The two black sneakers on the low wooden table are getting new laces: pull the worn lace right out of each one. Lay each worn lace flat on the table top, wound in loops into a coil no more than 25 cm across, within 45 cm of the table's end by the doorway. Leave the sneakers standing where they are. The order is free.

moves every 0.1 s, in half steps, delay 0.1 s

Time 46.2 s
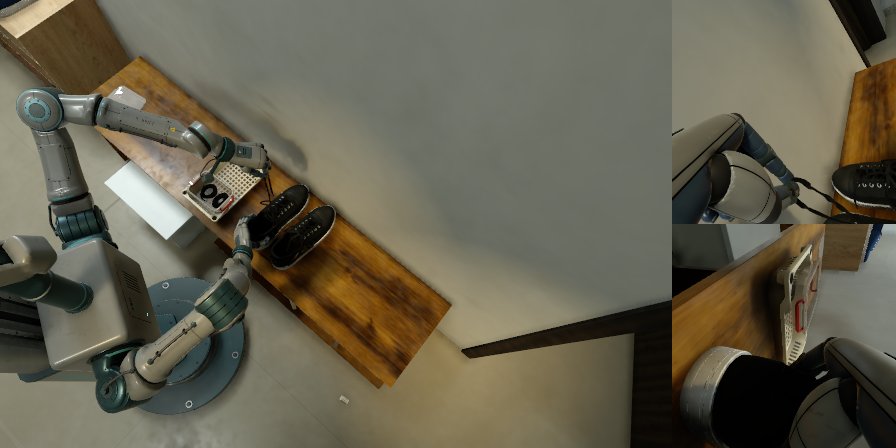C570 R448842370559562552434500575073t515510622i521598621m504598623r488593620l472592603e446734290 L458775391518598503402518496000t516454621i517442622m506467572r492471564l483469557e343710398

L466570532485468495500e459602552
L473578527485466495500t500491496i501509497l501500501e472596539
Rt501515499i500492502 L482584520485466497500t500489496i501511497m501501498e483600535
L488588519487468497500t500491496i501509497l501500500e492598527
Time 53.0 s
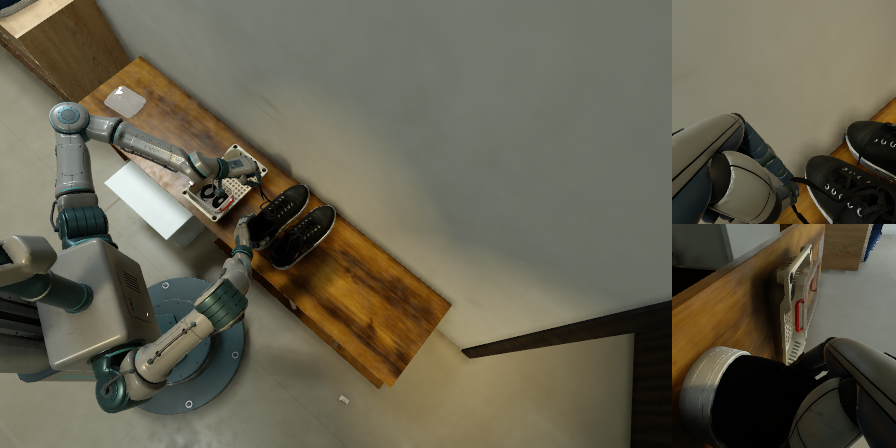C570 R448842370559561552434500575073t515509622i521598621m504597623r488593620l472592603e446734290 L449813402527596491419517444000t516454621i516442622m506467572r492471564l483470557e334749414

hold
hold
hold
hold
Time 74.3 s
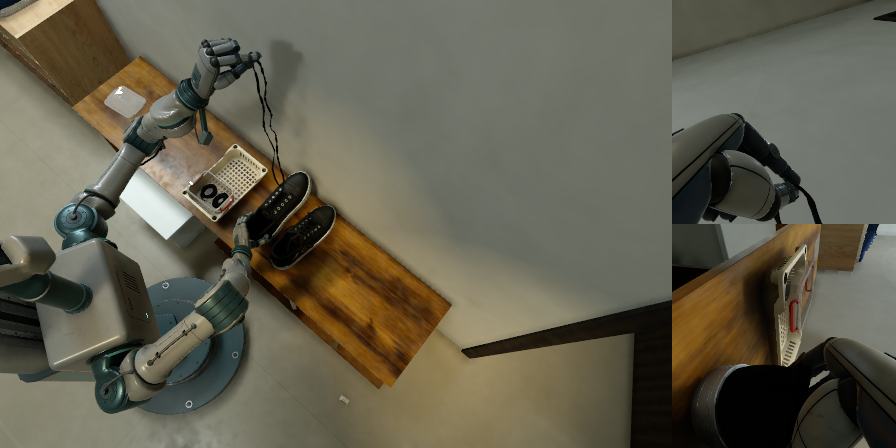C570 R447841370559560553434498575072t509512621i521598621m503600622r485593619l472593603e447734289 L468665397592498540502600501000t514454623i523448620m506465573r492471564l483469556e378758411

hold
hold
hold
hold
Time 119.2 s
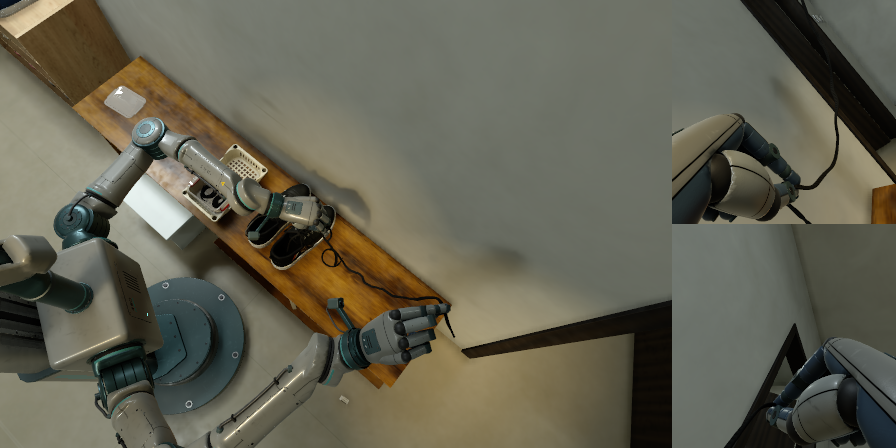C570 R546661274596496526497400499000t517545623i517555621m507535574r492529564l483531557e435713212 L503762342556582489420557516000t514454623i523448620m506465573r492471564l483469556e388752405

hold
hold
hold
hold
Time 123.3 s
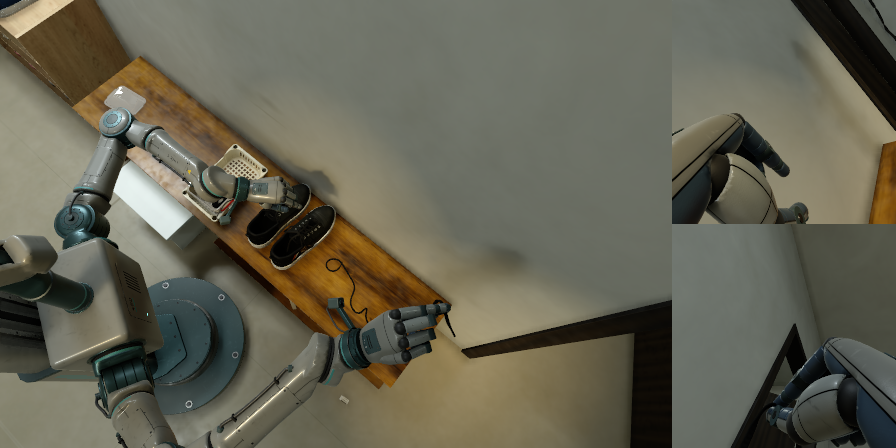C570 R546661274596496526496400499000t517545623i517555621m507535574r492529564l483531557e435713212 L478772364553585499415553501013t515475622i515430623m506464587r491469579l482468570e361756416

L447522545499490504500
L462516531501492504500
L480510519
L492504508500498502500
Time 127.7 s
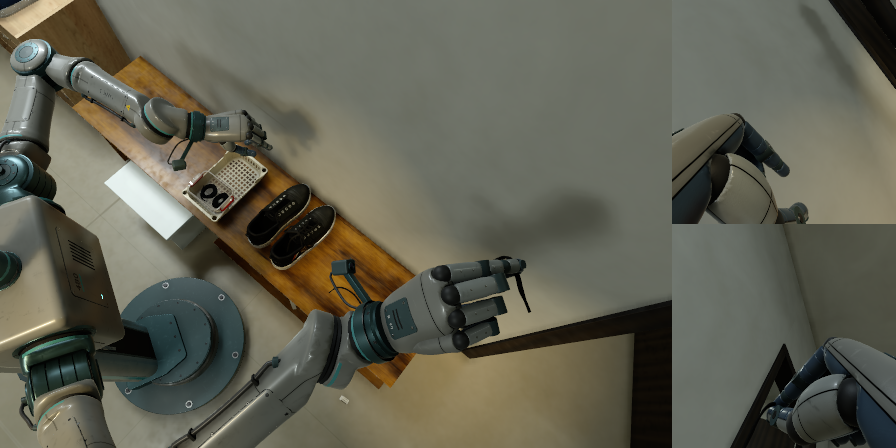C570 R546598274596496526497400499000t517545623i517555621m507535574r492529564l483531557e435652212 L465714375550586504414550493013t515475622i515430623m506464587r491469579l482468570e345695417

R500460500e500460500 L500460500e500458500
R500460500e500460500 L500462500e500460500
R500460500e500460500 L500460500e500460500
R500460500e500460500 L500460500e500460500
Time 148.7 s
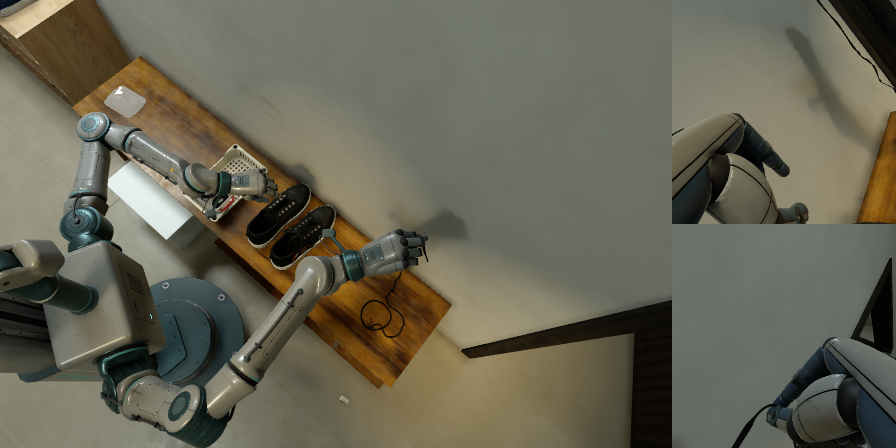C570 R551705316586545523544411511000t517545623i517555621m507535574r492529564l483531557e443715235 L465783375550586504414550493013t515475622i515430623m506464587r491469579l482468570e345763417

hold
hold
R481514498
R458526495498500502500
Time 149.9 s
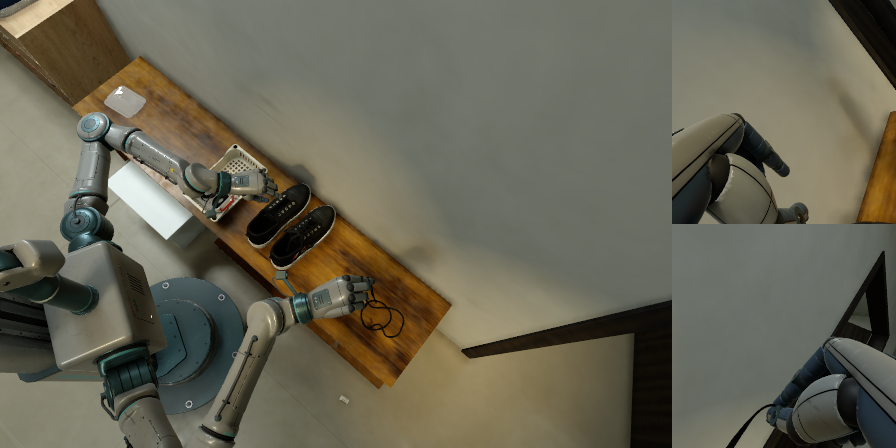C570 R525726296583551522549414513000t517545623i517555621m507535574r492529564l483531557e435726205 L465783375550586504414550493013t515475622i515430623m506464587r491469579l482468570e345763417

R507556406499500504500e481616433
R524556408497500505500e474598450
R543554416497500507500
R556556424499500506500
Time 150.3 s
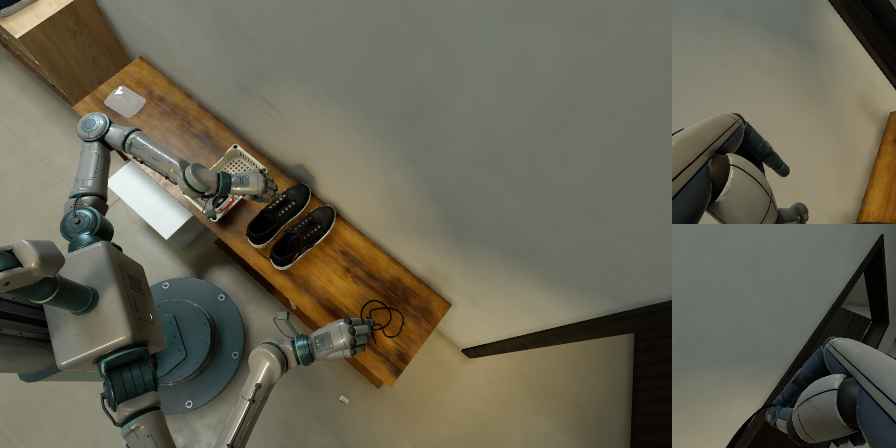C570 R527738276581554522552416514000t517545623i517555621m507535574r492529564l483531557e431751190 L465783375550586504414550493013t515475622i515430623m506464587r491469579l482468570e345763417

R569556435499500504500
R579554449499500504500
R587554468499500504500
R591552484499500504500
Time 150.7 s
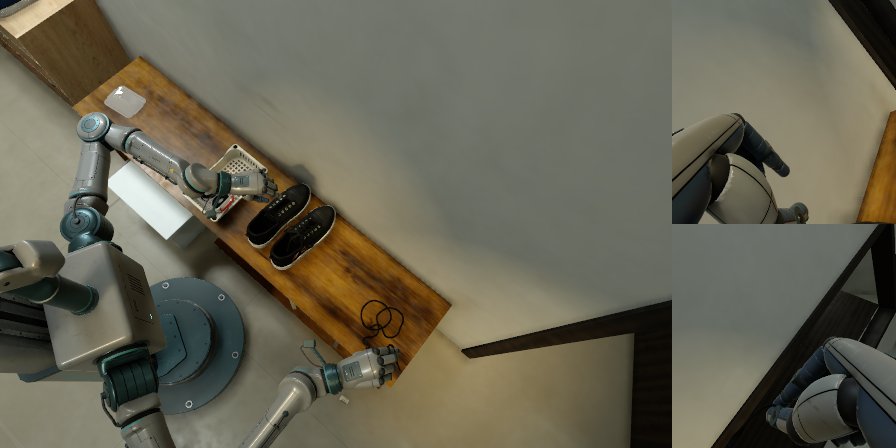C570 R543750263579558521555418515000t517545623i517555621m507535574r492529564l483531557e429757188 L465783375550586504414550493013t515475622i515430623m506464587r491469579l482468570e345763417

R594552499499500504500
R592552516499500504500
R586554536499500504500
R578552554499500504500
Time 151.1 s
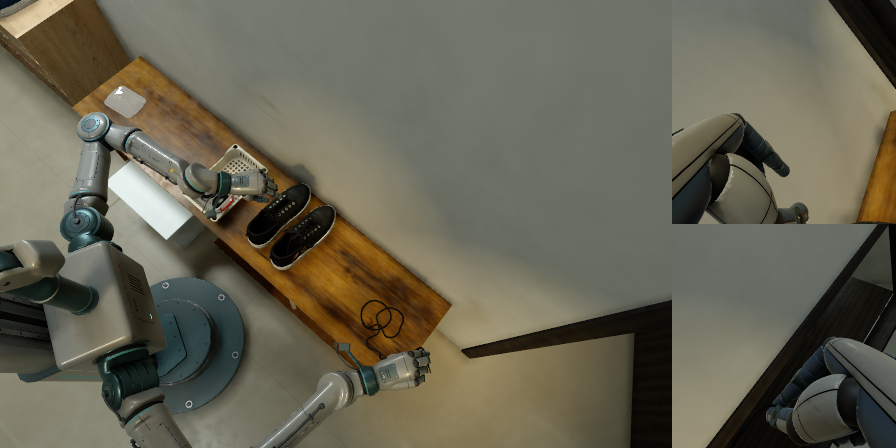C570 R563762263577561521559421517000t517545623i517555621m507535574r492529564l483531557e440748197 L465783375550586505414550493013t515475622i515430623m506464587r491469579l482468570e345763417

R567552569499502504500
R555552580499502504500
R539552590
R521552594500500502500
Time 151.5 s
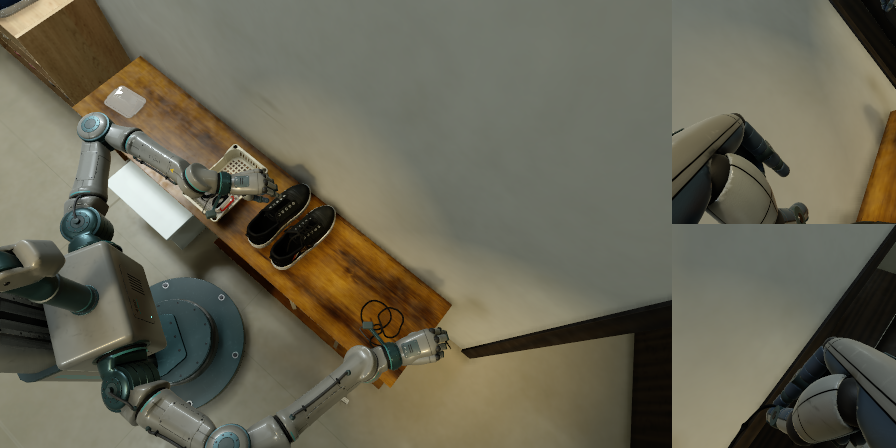C570 R577774278574564520562423517000t517544623i517555621m507535574r492529564l483531557e453747215 L465783375550586505414550493013t515475622i515430623m506464587r491469579l482468570e345763417

R503552596499500504500e530520569
R487554597499500504500
R469554591499500504500
R455554582499500504500
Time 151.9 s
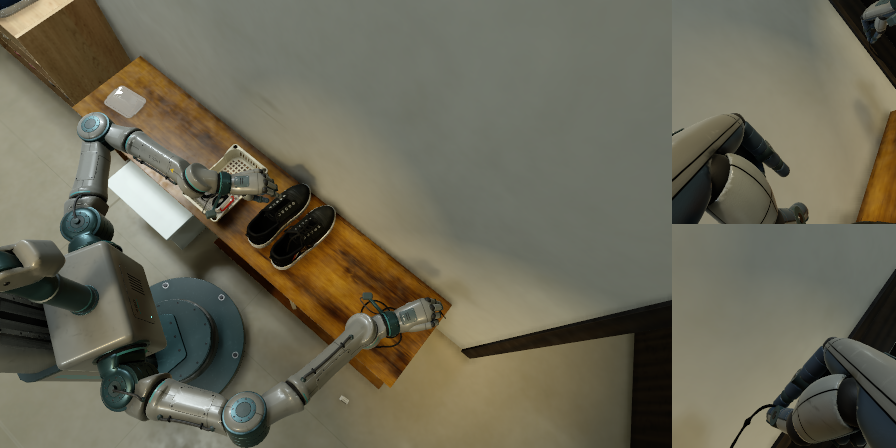C570 R577786299572566520564425518000t517544623i517555621m507535574r492529564l483531557e460751231 L465783375550586505414550493013t515475622i515430623m506464587r491469579l482468570e345763417

R439554567499500504500
R426558554499500504500
R417558533497500505500
R414560518497500507500e496500480
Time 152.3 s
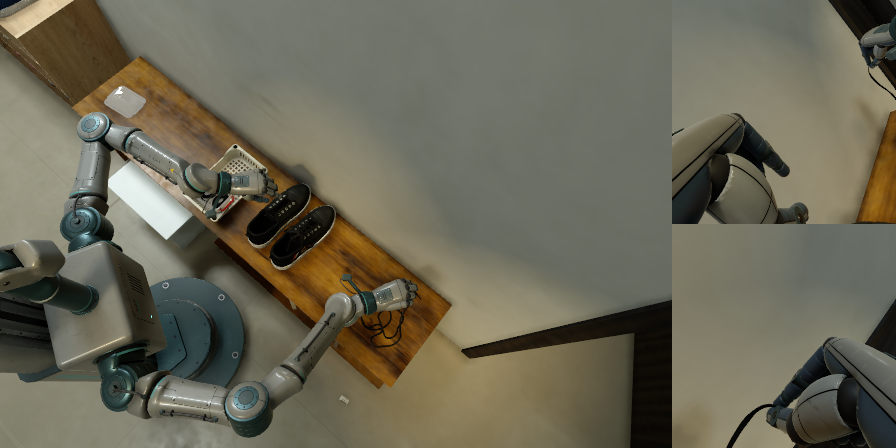C570 R562798312570569519566427518000t517544623i517555621m507535574r492529564l483531557e461751236 L465783375550586504414550493013t515475622i515430623m506464587r491469579l482468570e345763417

R414560499499500506500e495508470
R416562482499500506500e494510466
R422562464497500507500e491510459
R432564452497500507500
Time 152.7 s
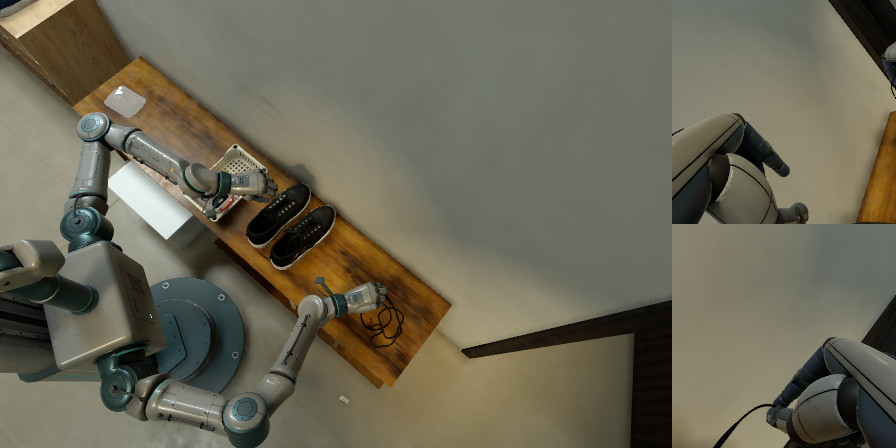C570 R543812311567572518570431519000t517544623i517555621m507535574r492529564l483531557e460752230 L465783375550586504414550493013t515475622i515430623m506464587r491469579l482468570e345763417

R445566437497500507500
R460566425
R483566418499500506500
R506566417499500506500
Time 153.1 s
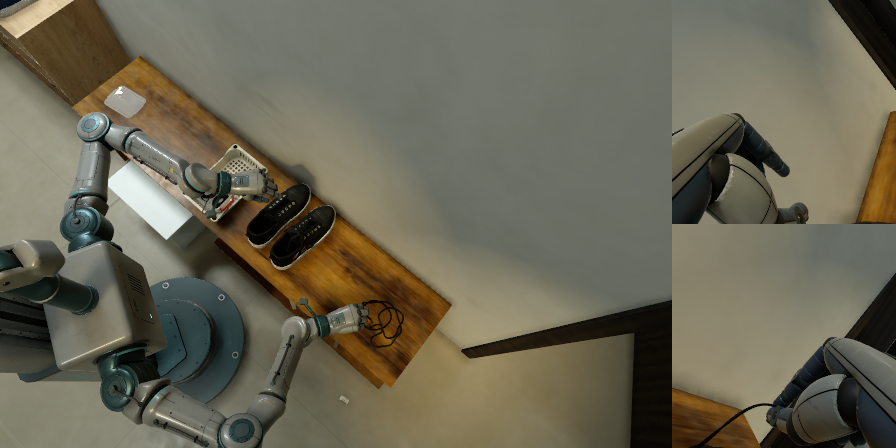C570 R532826296564575517572434520000t517544623i517555621m507535574r492529564l483531557e457755219 L465783375550586504414550493013t515475622i515430623m506464587r491469579l482468570e345763417

R528570424497500507500e487532470
R543572435497500507500
R554572459497500507500
R555570481497500507500
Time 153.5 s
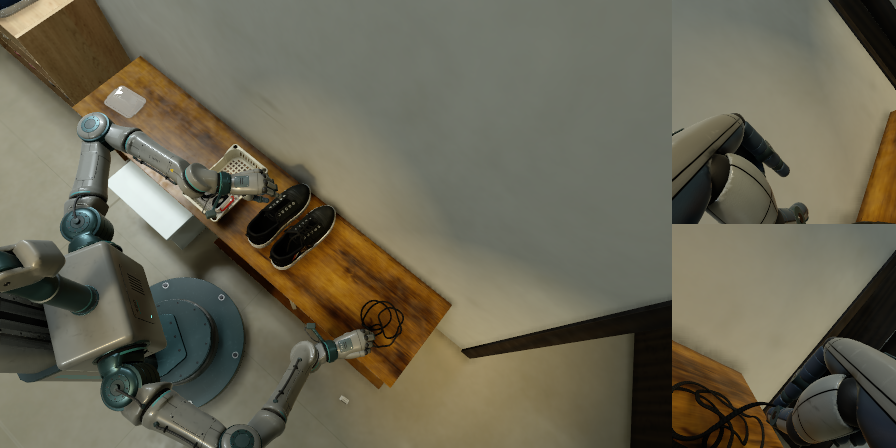C570 R539842281560578516575438521000t517544623i517555621m507535574r492529564l483531557e454762213 L465783375550586504414550493013t515475622i515430623m506464587r491469579l482468570e345763417

R543560500499500506500
R529546510
R514524509500500502500
hold
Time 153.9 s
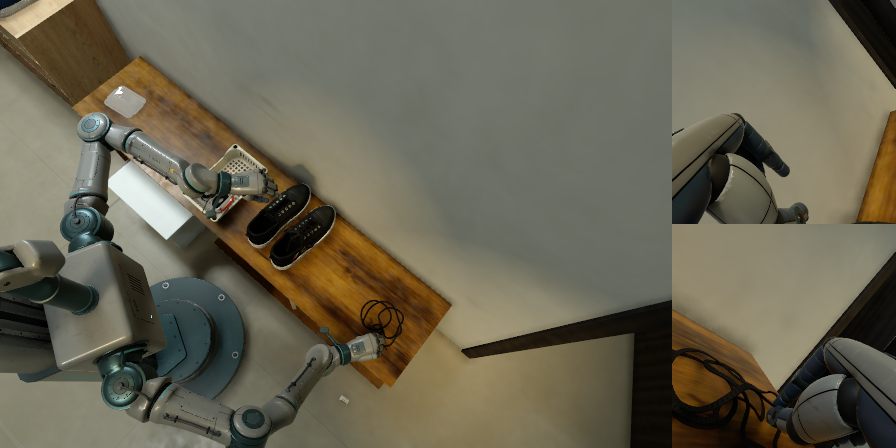C570 R547854281557581516578441522000t517544623i517555621m507535574r492529564l483531557e459769223 L465783375550586505414550493013t515475622i515430623m506464587r491469579l482468570e345763417

hold
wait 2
Rm500499498
Rt500508495i501495498m500499501r500500502l500500502
Rt499494498i499505501m500500508r500501507l500500509
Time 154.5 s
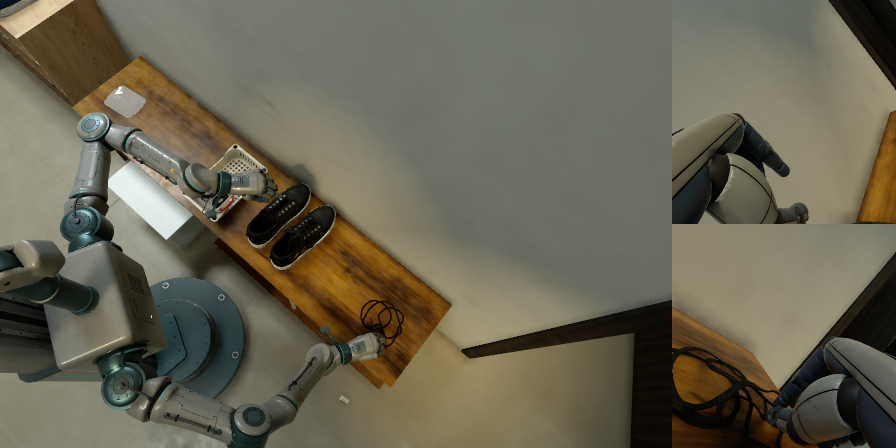C570 R547854281557581516578441521000t516544623i517555621m506535574r492529564l483531557e459769224 L465783375550586504414550493013t515475622i515430623m506464587r491469579l482468570e345763417

Rt498484499i498511502m500501507r499502512l500501509
Rt498483500i498512502m500500509l500501510
Rt499489500m500502507r500502506
Rl500500504
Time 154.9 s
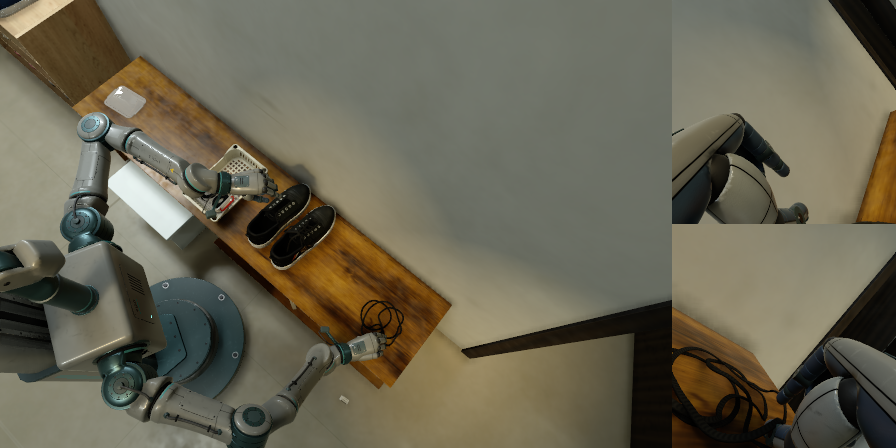C570 R547854281557581516578441521006t515529622i515566623m506535583r491531577l482532567e459769224 L465783375550586504414550493013t515475622i515430623m506464587r491469579l482468570e345763417

Rl500501502
R500502500l500501502
Rm500500501
R500502500i500499500
hold
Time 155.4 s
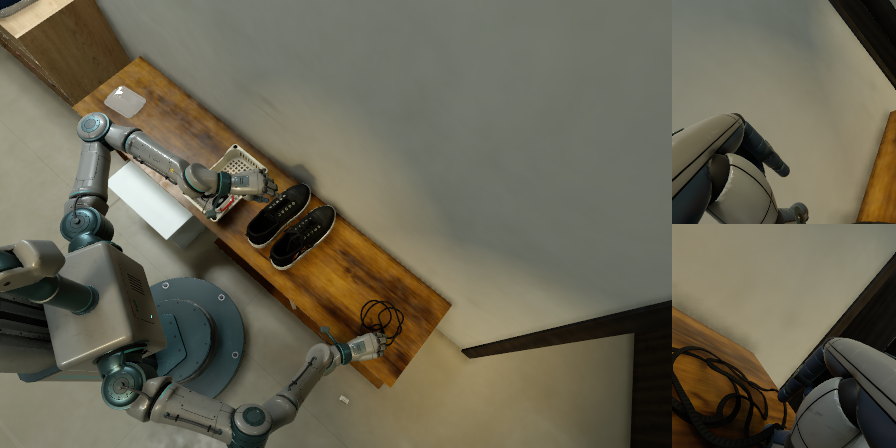C570 R547854281557581516578441521010t515528622i515568623m506536587r492532579l482532570e459769224 L465783375550586504414550493013t515475622i515430623m506464587r491469579l482468570e345763417

R500502500
hold
R500502500
R500496498
R500488498
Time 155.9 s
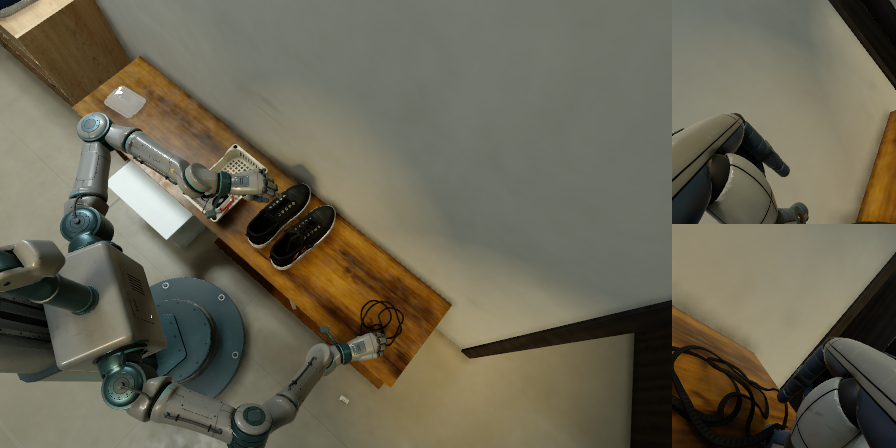C570 R547855281557581516578441521009t515527622i515567623m506536587r492532579l482532570e459769224 L465783375550586504414550493013t515475622i515430623m506464587r491469579l482468570e345763417

R500472500
R498458502
R497446503
R493442506498498500500e487472470
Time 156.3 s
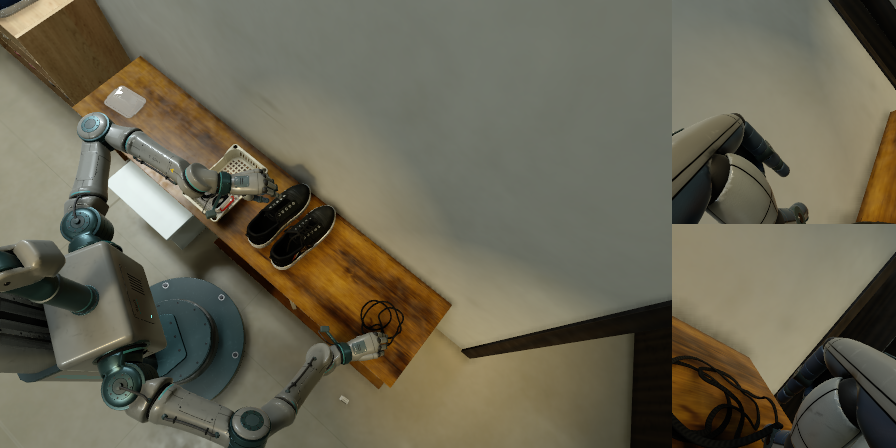C570 R547849281557581516578441521009t515527622i515567623m506536587r492532579l482532570e458766221 L465783375550586504414550493013t515475622i515430623m506464587r491469579l482468570e345763417

R477446516497490503500e485470469
R459450526497482505500e482468467
R441454540495476507500e480468468
R429458547496472509500e478470468
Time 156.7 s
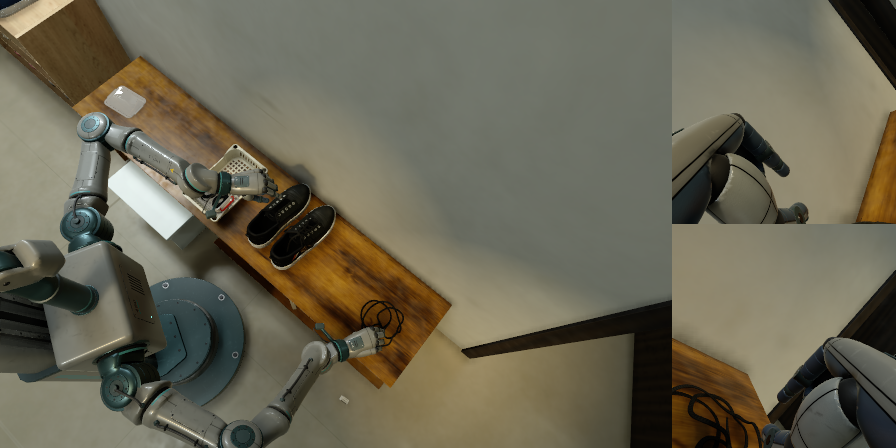C570 R543838283555582517577442526009t515527622i515567623m506536587r492532579l482532570e455759215 L465783375550586504414550493013t515475622i515430623m506464587r491469579l482468570e345763417

R424458552496470509500e480470474
R422460553494468510500e481468480
R424460552494468510500e482466484
R424460552494468510500
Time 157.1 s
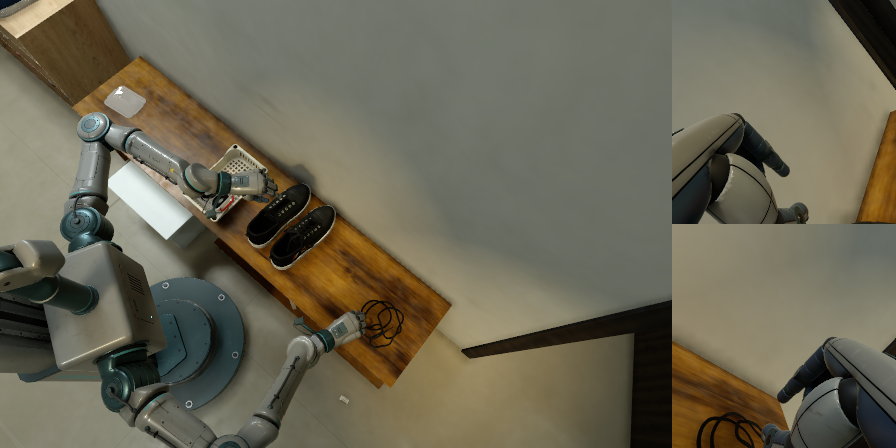C570 R525828296544586526572449546009t515527622i515567623m506536587r492532579l482532570e450752209 L465783375550586504414550493013t515475622i515430623m506464587r491469579l482468570e345763417

R425460550494468510500
R433464546494472510500
R450474534495480507500
R468484524497486505500
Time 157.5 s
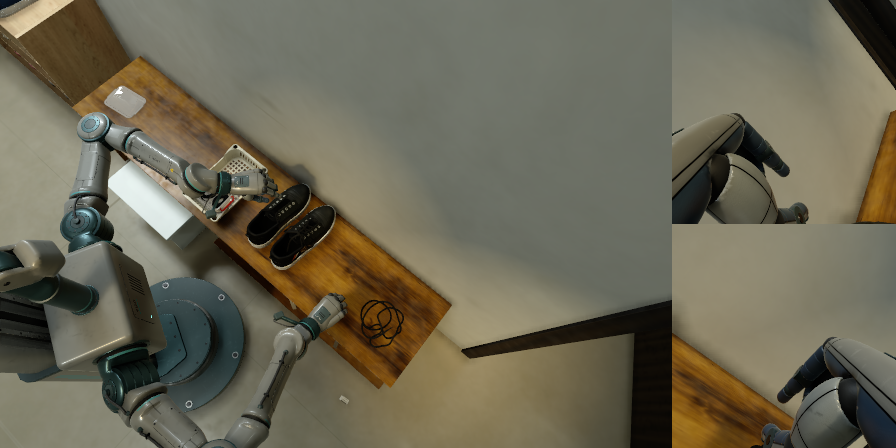C570 R511820306534589530564455562009t515527622i515567623m506536587r492532579l482532570e448743209 L465783375550586504414550493013t515475622i515430623m506464587r491469579l482468570e345763417

R486494511
R497498503500498502500
hold
hold
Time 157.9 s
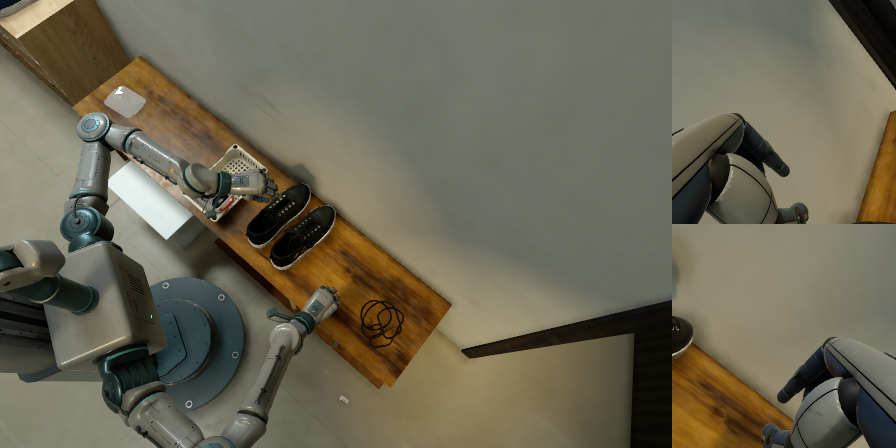C570 R504817310528591531560458568009t515527622i515567623m506536587r492532579l482532570e447739210 L465783375550586504414550493013t515475622i515430623m506464587r491469579l482468570e345763417

R500500500i500501500
Rt500496501i500506500m499502504r499500500
Rt500485503i502518500m498513520r499503513l499501505
Rt500474502i503528498m498533532r497520534l496512523
Rt501473500i504528496m498551529r496554541l491538534
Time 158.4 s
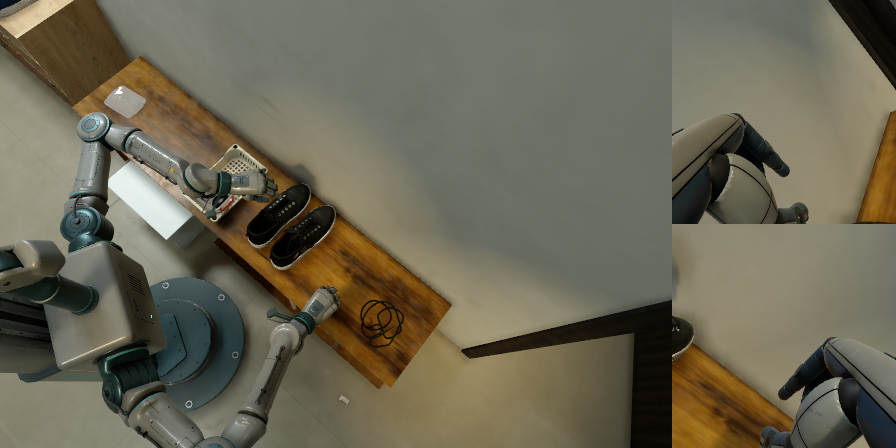C570 R504817310528591531560458568020t515522623i515575623m506540595r491532582l482532572e447739210 L465783375550586504414550493013t515475622i515430623m506464587r491469579l482468570e345763417

Rt500477498i505518496m500553515r497568524l491561521
Rr499550506l492551505
Rm500517499r501520498l497531494
Rt500498499r500507498l500512495
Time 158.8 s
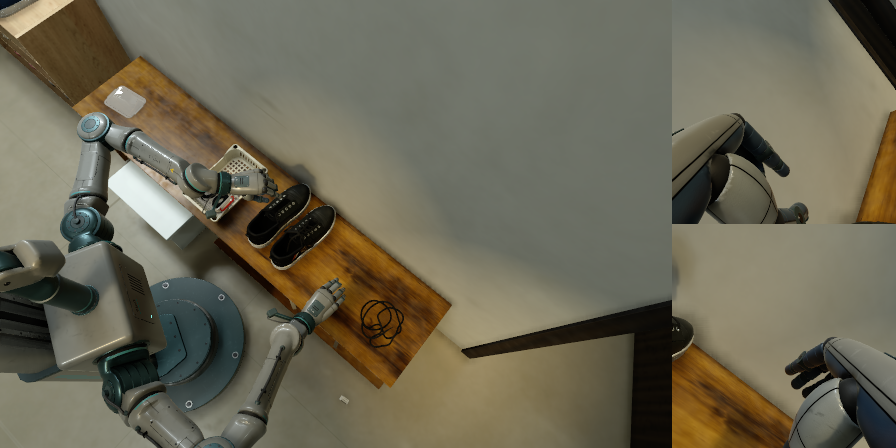C570 R505817310528591531560458568093t515492623i521603619m504599624r487598622l471589603e447739210 L465783375550586504414550493013t515475622i515430623m506464587r491469579l482468570e345763417

R498500500 L502502500t500494500i501508499
R493500504499496496500m500501500r500503499l501502499 L504506499502504502500
R485500507496490493500 L510510498505510505500t500495500
R472500513493486487500 L516518498510516508500t500496500i500501500
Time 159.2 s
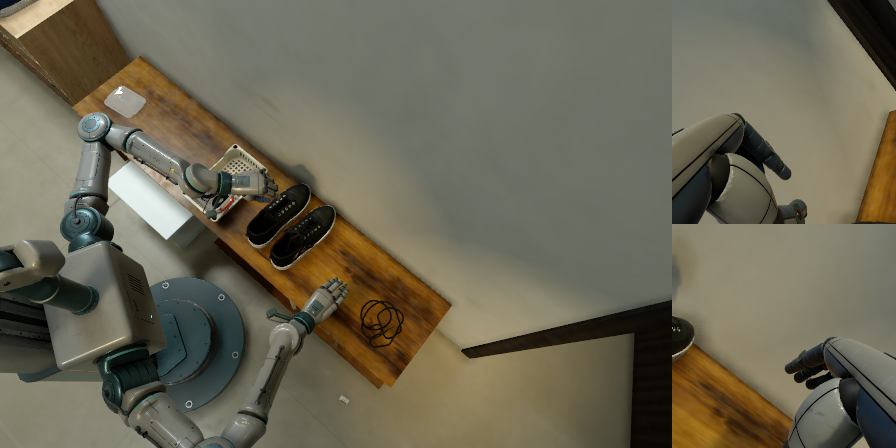C570 R504817310529591531558458569093t515490622i522603619m504605623r487605620l471601599e447740210 L466784375550587504414550494006t515471622i515436622m506464587r491469579l482468570e345764417

R459498520492480481500 L522526497513522511500i500499500
R454498523489476480500 L528532496516526515500
R452500523489476478500 L530532495516528515500t500497499r500500499
R450500524489476478500 L528532496516528515500t501493498i501506499m500501498r500500498l501500499
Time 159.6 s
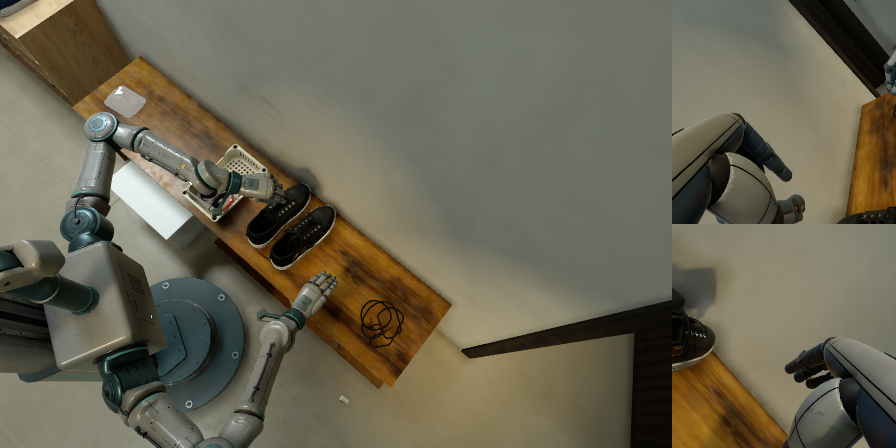C570 R496817314535589530543456579093t515490622i522603619m504605623r488606619l471601598e447739210 L470789374543590506410542513002t515467622i516436622m506464587r491469579l482468570e351763417

R450500522489474478500 L528532496518528514500t500501500i500502500m501500500r500500499l500500501
R452500521489474478500 L527532494518528514500m500500501
R450500522489476478500e505492513 L530532495516528515500m500500501
R450500524489476478500e505490515 L528534496516528515500t500501500
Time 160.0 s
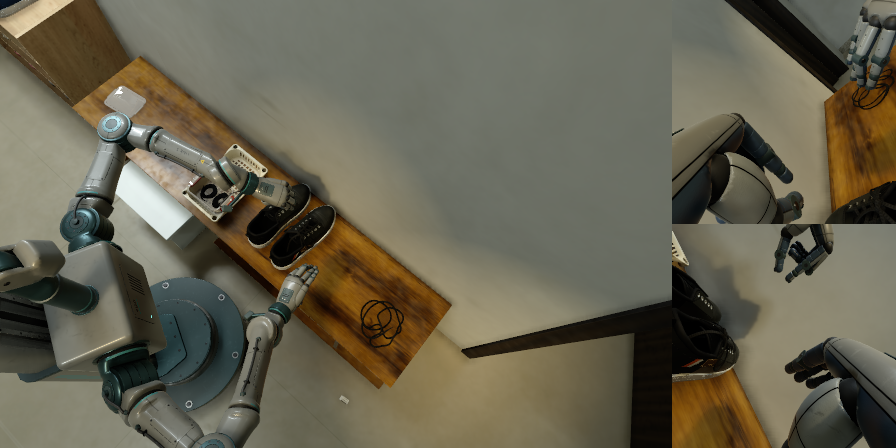C570 R486817319545584530519458589093t515490622i522603619m504605623r488606619l471601599e448737212 L476797373534594509411529537000t515466622i516439622m507464587r491469578l482468570e360763416

R452500523489474478500 L528534496518528514500
R450500524489474478500 L530534495518528514500
R452500521489476478500 L529534493516526515500
R450500522487474478500 L523538495515524513500
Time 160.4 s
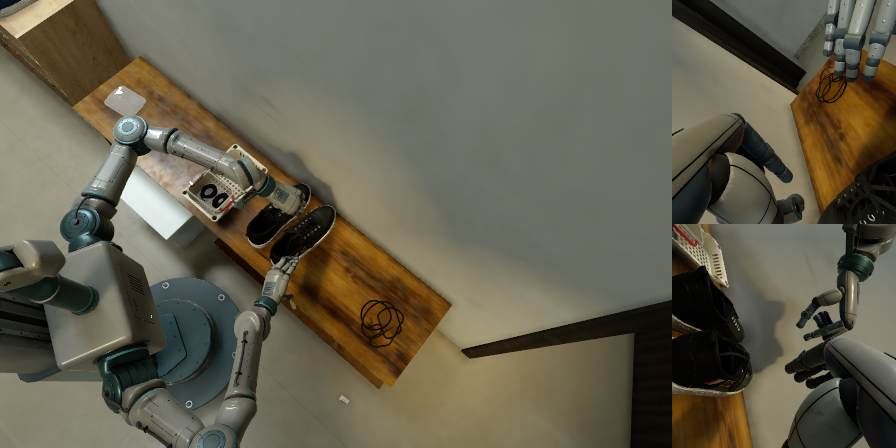C570 R476816323552579532497464593093t515490622i522603619m504605623r488606619l471601599e449734217 L481803373527595514418515555001t515467622i516438622m506464587r491469578l482468570e371763413

R452500521487474480500 L520542496512520509500
R452500523489474480500 L514550497508514506500e526520488
R450500524489474478500 L508558498505506503500e515526493
R450500522489476478500 L502560500502502502500e503524497
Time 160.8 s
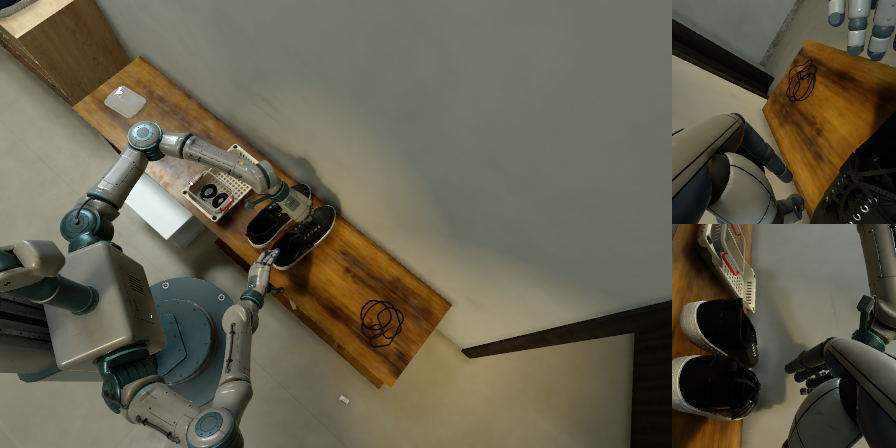C570 R464816329558573536471477593093t515490622i522603619m504605623r488606619l471601599e449728225 L486814371521596520428501570001t515467622i516438622m506464587r491469578l482468570e380765410

R452500521489476478500 L500556500e502522498
R453502521489476478500 L500544500
R458504522489476480500 L500528500
R472512523492480483500 L498514500
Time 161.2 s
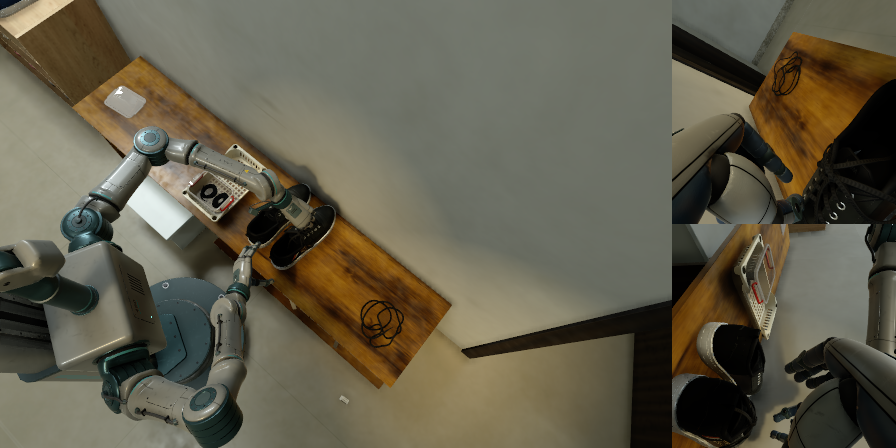C570 R454816334563565542452491587093t515490622i522603619m504605623r488606619l471601599e448721236 L487826371520596521429500570001t515467622i516438622m506464587r491469578l482468570e381770409

R493522524493486489500
R514536526497494495500e522528534
R529544526500498498500e532544525
R534546523
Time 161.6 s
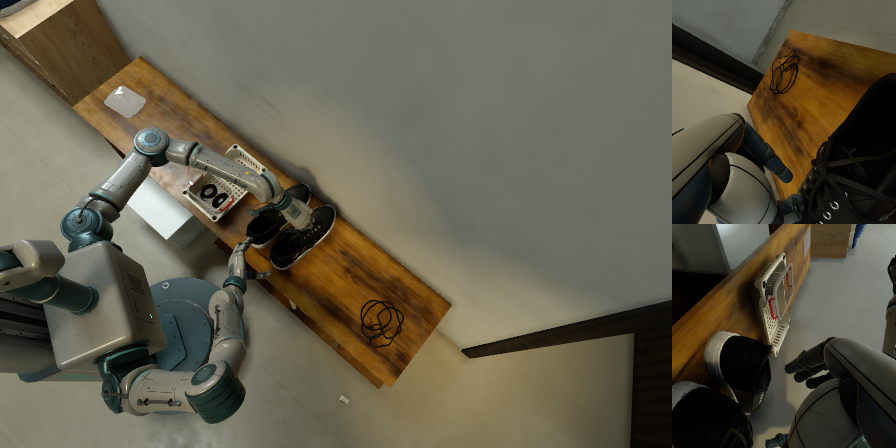C570 R451819339564562545442500582093t515490622i522603619m504605623r488606619l471601599e450722246 L487827371520596521429500570001t515467622i516438622m506464587r491469578l482468570e381770409

R532542522
R522532517
R515522511
R507510505
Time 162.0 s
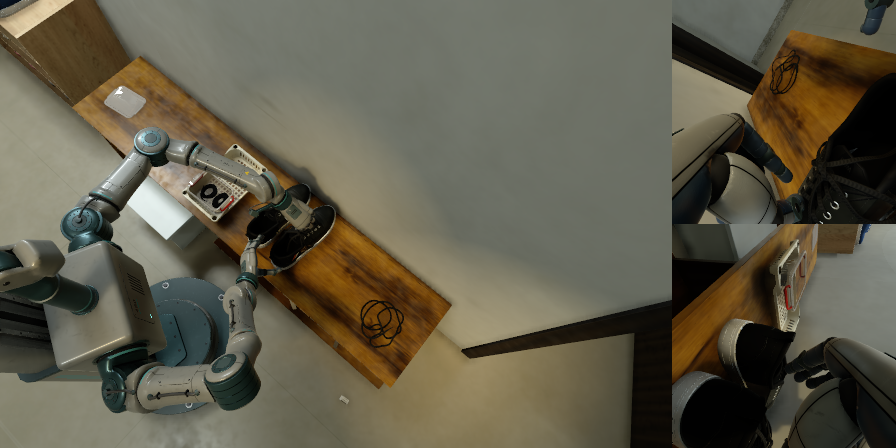C570 R458830345564562546442500581093t515490622i522603619m504605623r488606619l471601599e456731251 L487827372520596521429500570001t515467622i516438622m506464587r491469578l482468570e381770409

hold
hold
R504508501 L502508500t500499500i500501500
R510516506 L502518500
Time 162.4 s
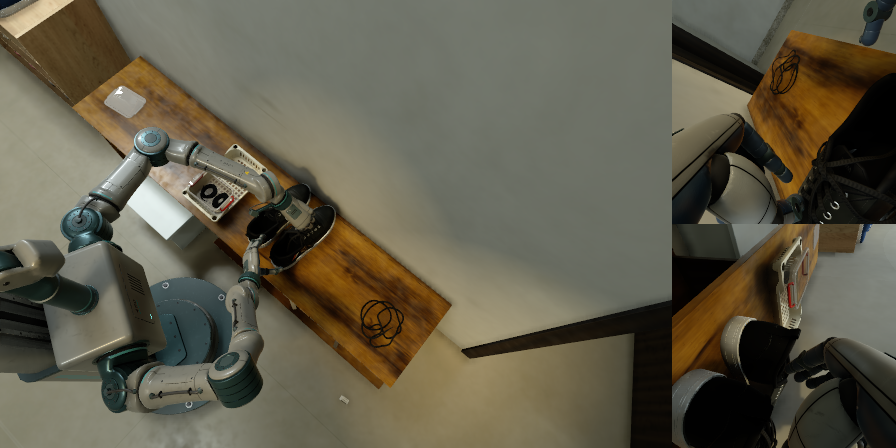C570 R459831345564561546442500581093t515490622i522603619m504605623r488606619l471601599e456732251 L487827371520596521429500570001t515467622i516438622m506464587r491469578l482468570e381770409

R514526509 L502530498
R519534512 L502536498
R522536514 L500536498
R522532516 L500530500
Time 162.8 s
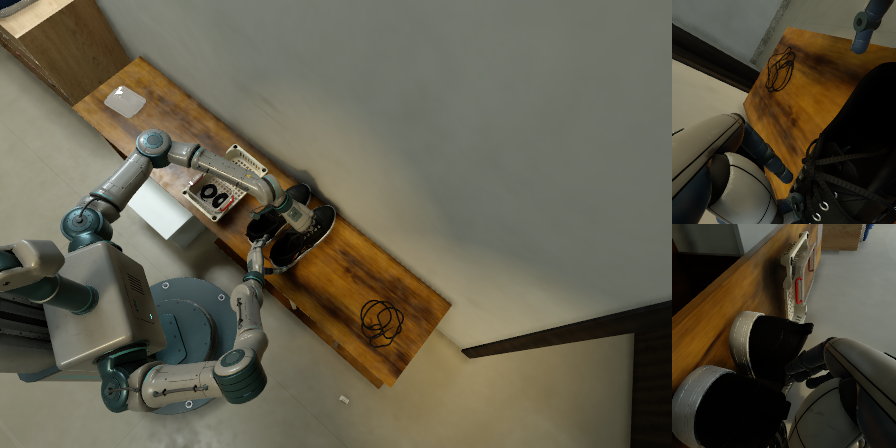C570 R461835347564562546442500581093t515490622i522603619m504605623r488606619l471601598e458737253 L487832371520596521429500570000t515466622i516439622m506464587r491469578l482468570e382772408

R520524514e511532504 L500520500e500514500
R518520514 L500512500
R515514511 L500506500
R510510506 Li500499500
